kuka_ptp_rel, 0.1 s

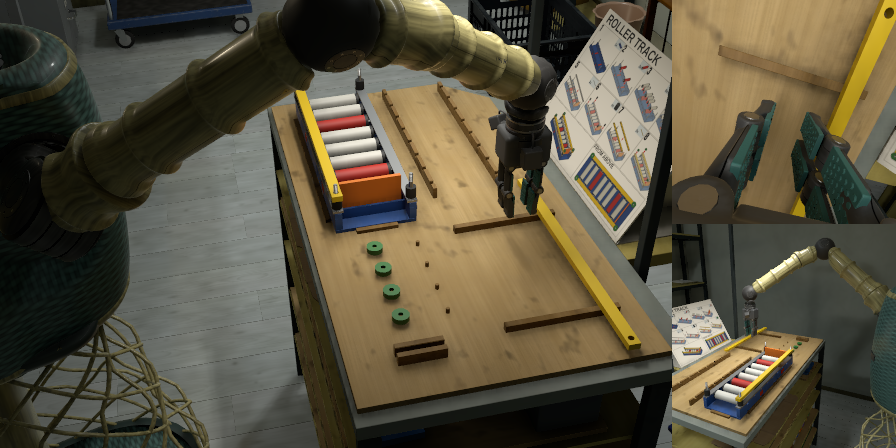R joints 135 30 19 90 -42 -57 -55, 815 -352 103, 0 1 -100, 96 -27 0, 29. Torso joints 629. Base. Camera 11 -1339 989, 33 73 -60, 89 -45 -5

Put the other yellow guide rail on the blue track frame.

PTP_REL {A1 -1.36, A2 0.78, A3 -0.04, A4 -2.51, A5 0.05, A6 -0.67, A7 -2.06}
SET_torso({t1 -1.1})
